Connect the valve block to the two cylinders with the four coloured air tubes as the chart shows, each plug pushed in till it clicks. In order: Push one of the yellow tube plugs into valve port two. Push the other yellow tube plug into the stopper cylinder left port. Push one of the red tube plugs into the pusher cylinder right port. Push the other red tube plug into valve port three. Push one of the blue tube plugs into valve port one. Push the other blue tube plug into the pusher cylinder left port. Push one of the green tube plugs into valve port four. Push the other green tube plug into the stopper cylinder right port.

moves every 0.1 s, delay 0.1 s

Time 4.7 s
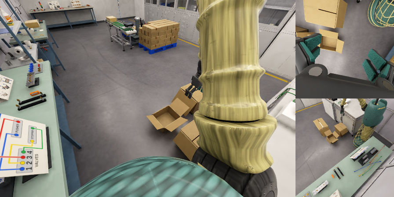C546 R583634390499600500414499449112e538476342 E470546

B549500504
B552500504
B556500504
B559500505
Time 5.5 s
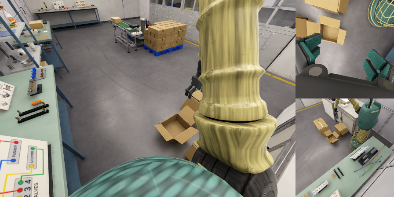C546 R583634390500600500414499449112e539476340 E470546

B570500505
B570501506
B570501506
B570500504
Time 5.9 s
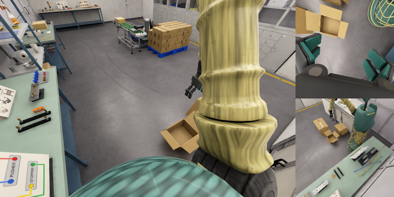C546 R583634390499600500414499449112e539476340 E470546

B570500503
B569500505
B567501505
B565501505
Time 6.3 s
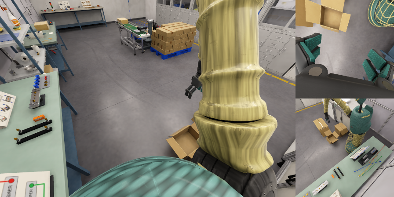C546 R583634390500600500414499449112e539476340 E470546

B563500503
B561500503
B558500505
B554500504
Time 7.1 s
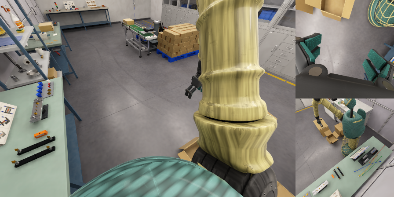C546 R583634390500600499414499449112e538476341 E470546

B533500503
B528500502
B522500502
B517500502
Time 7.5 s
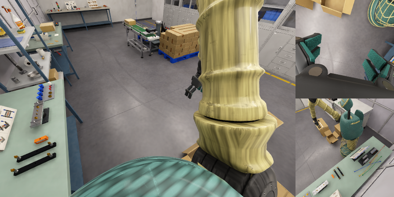C546 R583635390500600499414499449112e538476342 E470546

B512500501
B506500500
B502500501
B500500504
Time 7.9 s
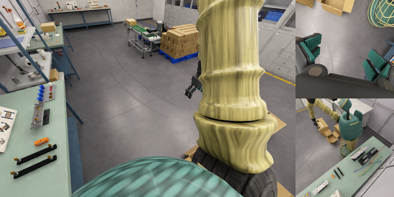C546 R583634390500600499414499449112e537476343 E470546

B500500509
B500500516
B500500522
R498499500 B500500527
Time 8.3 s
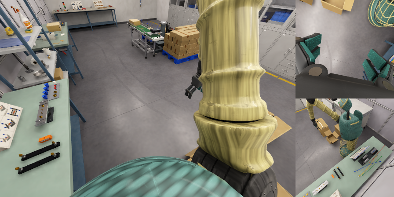C546 R583634390499600500414499449112e538476343 E470546

B500500532
R499499500 B500500537
B500500542
R498500500 B500500547
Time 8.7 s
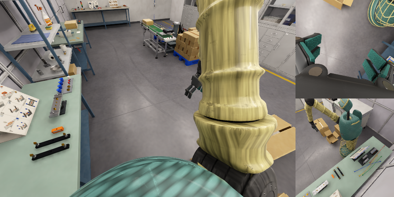C546 R583634390499600500414499449112e539476343 E470546

B500500552
B501500556
B501500560
B500500564
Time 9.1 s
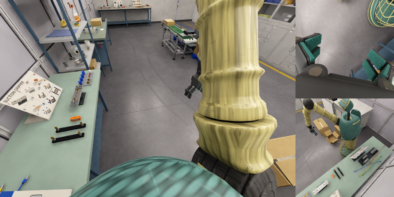C546 R583634390499600500414499449112e539476343 E470546

B500500568
R499499500 B501500571
B501500574
B501500577
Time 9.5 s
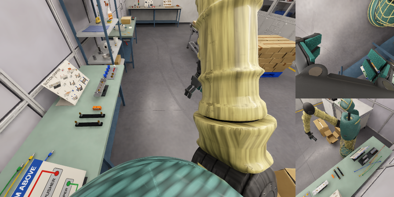C546 R582634390499600500414499449112e540476343 E470546

B501500580
B501500581
B501500583
B501500584
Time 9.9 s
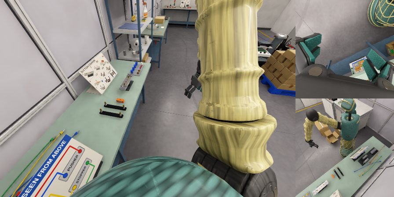C546 R583634390500600499414499449112e540476343 E470546

B501500585
B501500586
R499499499 B500500586
B500501586
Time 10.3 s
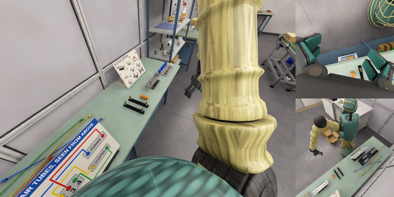C546 R583634390500600499414499449112e540476342 E470546

B501501586
B501500585
B501500583
B501500582
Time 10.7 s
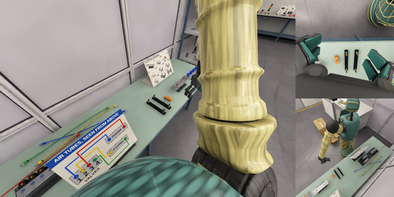C546 R582634390500600499414499449112e540476342 E470546

B501500580
B501500578
B501500575
R500500499 B500500572
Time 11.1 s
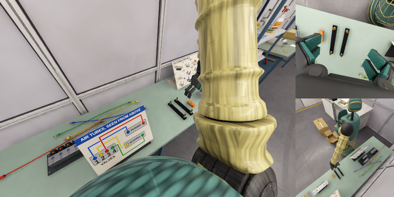C546 R582634390500600499414499449112e540476343 E470546

B500500569
B501500566
B501500562
B500500558
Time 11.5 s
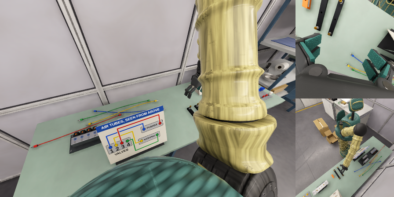C546 R582634390500600499414499449112e539476343 E470546

R500499499 B500500554
R501499498 B501500549
B501500544
B500500539
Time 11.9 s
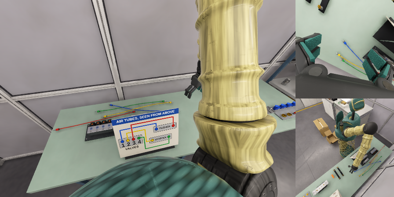C546 R583634390500600499414499449112e538476343 E470546

B500500534
R501499499 B500500529
R501499499 B500500524
B501500519
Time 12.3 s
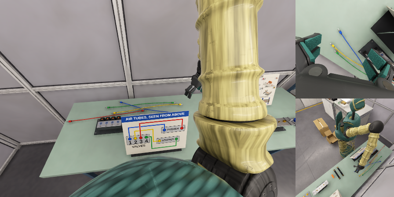C546 R583634390500600499414499449112e538476343 E470546

B501500513
R501500499 B500500507
hold
hold
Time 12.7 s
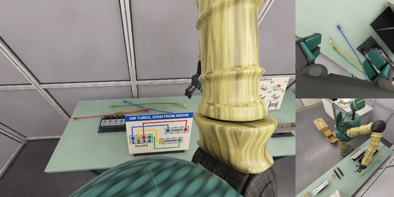C546 R583634390500600499414499449112e537476343 E470546

hold
hold
R497503500500504500460
R495507500499509500460
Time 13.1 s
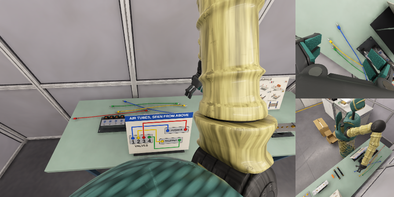C546 R583634390500600500414499450112e537475343 E470546

R490511500499514499460
R485513501498517499460
R480516500498518499465
R477519500498519499500e468521514
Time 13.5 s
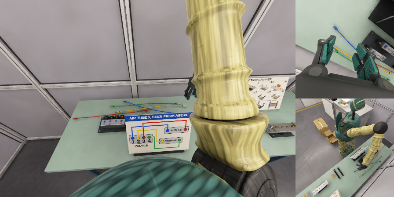C546 R578640390500600497405499470047e530480347 E470546

R474522500497519499500e465525514
R469524500496519500500e465527513
R464527499496519500500e464529512
R460529499496518500500e464530511
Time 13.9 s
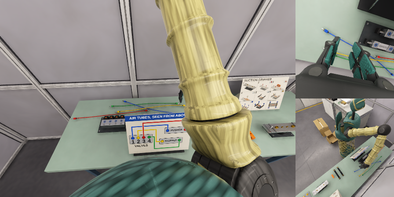C546 R566650390500600492400500499036e515491353 E470546

R458530498495518501500e465531509
R457529497494518502500e469530507
R458528496494518502500e473528506
R457526495493518503500e476526505
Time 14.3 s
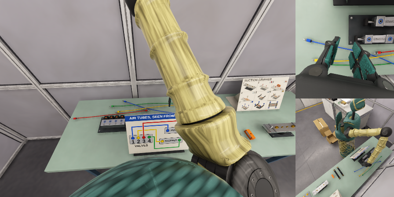C546 R548663389496599484404500526036e499504357 E470546

R456525493493517504500e481524505
R455524492492516505500e486521505
R454522490492516506500e491518505
R454519489492516506500e495515505
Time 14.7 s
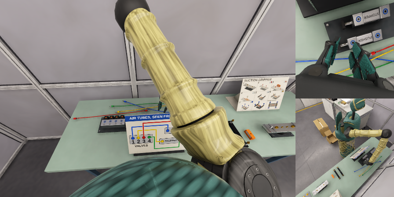C546 R528674386486596474413500550036e489515359 E470546

R453516490491516507500e498512505
R451513491491516509500e502510506
R450510494491515510500e504509507
R449505500492514510500
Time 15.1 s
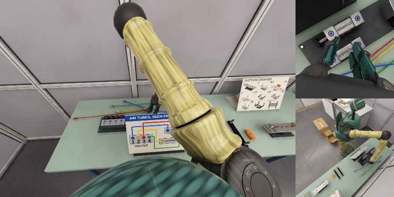C546 R507681381469589467428501569036e486522361 E470546

R450502508492514511500
R451499515492514512500e515508512
R454497522492513513500e517510513
R455497526493513513500e520512515
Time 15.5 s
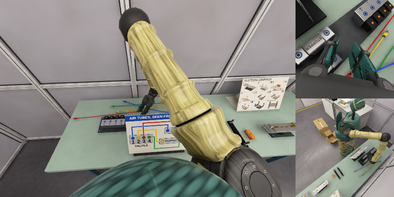C546 R485682385449579464444501583036e489525364 E470546

R456498528494513514500e523515517
R456499528494513515500e522518517
R455501526495512515500e520523517
R454504524495512515500e519526516
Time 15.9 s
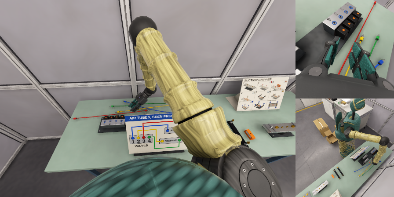C546 R466682396429563468460501592036e497532370 E470546

R453508519496512516500e518531516
R454511514497512516500e516535515
R459511509497512517500e516536514
R467511504498511516500e515535512
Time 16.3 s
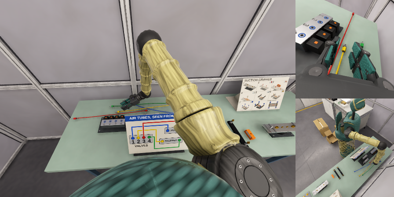C546 R445686403413543478476501597036e503545377 E470546

R477509502499510513500
R484506501500507510500
R492502500500504506500
hold
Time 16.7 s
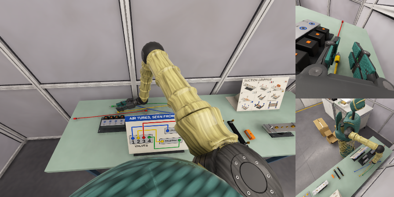C546 R436690404404527487487501599036e508559380 E470546

hold
R500500500501500500500
R500500500
R500500500
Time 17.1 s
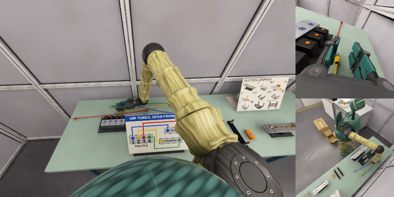C546 R435690404404526488488500599036e508560381 E470546

R499504500500497500500
R499509498500494500500
R499513498
R499513499
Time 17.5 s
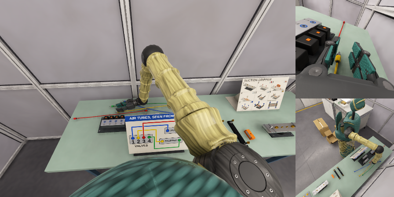C546 R435693403405526483483500598036e508562381 E470546

R500509500
R500505500
R499502501
R499500503e496502499
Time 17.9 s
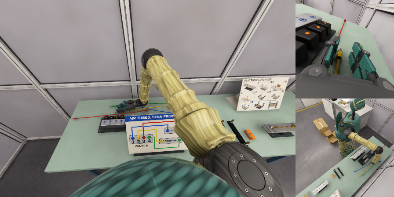C546 R435696404405525483483500598036e507567381 E470546

R499499506
R499499506
R499499505
R499500503500501500500
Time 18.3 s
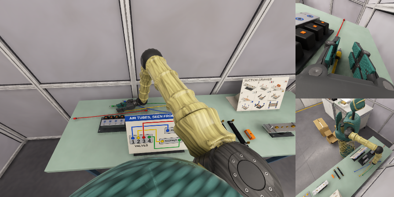C546 R435696406405526483483500598036e506567381 E470546

R500497498500506500500
R501495493500511500500
R501495494500508500500
R501498497
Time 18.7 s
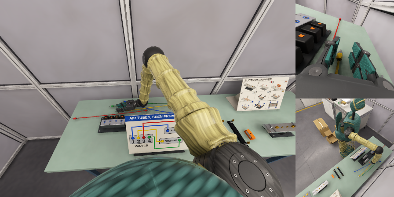C546 R435695405404526493493500600036e509564381 E470546

hold
hold
hold
hold
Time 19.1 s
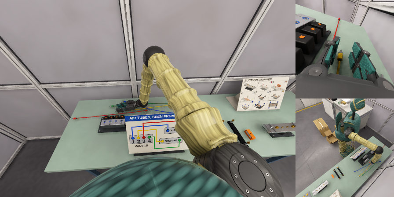C546 R435694404404526493493500600036e510564381 E470546

R499499499
R499499499
hold
hold
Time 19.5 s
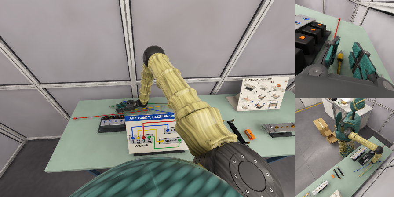C546 R435694404404526493493500600036e509563381 E470546

hold
hold
R499503499500498500492
R498506498500496500500
